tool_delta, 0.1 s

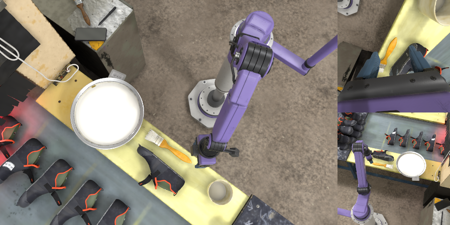R 100 974 71, -14 99 -9, 5 -8 -100, 70. Camera 1108, -1 97 23, 100 1 0

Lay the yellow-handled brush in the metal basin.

R463480505503518517496
